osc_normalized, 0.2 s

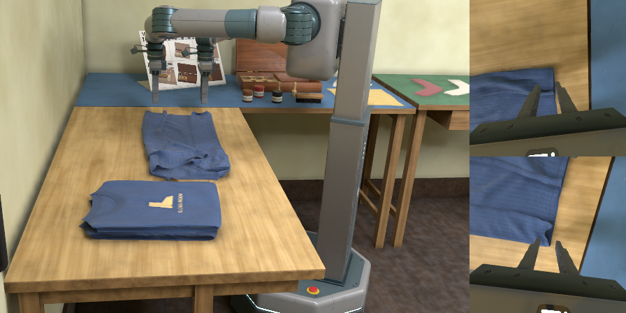R 503 -68 77, 0 0 -100, 46 -89 0, 41. L 682 25 77, 0 0 -100, 46 -89 0, 40. Base. Camera -318 2000 710, 29 -88 -37, -94 -33 5

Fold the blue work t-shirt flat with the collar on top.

[-0.007, 0.012, -0.043, 0.000, 0.000, 0.000, 0.36, 0.008, -0.003, -0.044, 0.010, 0.013, -0.001, 0.33, 0.000, 0.000, 0.000]
